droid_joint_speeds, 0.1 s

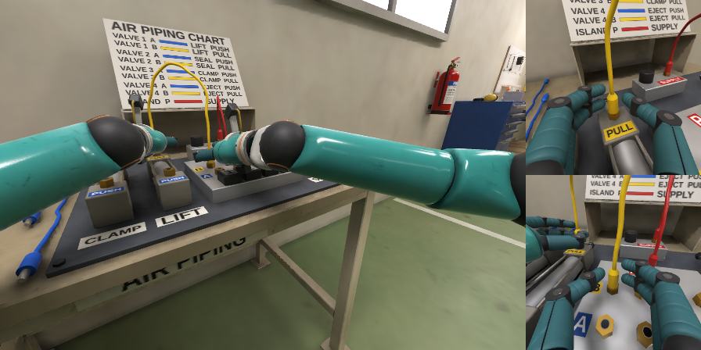R joints 50 43 -36 104 -9 -40 145, 667 -131 78, 94 27 -21, 30 -95 8, 22, tips 0 -20 145, 12 19 147, -12 19 147. L joints 68 14 -36 72 -27 -43 147, 755 -14 100, 97 -17 -15, -18 -98 -11, 22, tips 0 21 145, 12 -19 147, -12 -19 147. Torso joints 420. Base. Head -25 20. Camera 185 -39 193, 85 -40 -34, -42 -91 0

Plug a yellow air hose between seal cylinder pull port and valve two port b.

[0.00, 0.00, 0.00, 0.01, 0.00, 0.00, 0.00, 0.81, 0.000, 0.000, 0.000, 0.000, 0.000, 0.000, 0.000, -0.015, 0.002, 0.00, 0.00, 0.00, 0.01, 0.00, 0.00, 0.00, 0.80, 0.000, 0.000, 0.000, 0.000, 0.000, 0.000, 0.000, 0.012, 0.002, -0.001, 0.000, 0.000, 0.00, 0.00, 0.00]
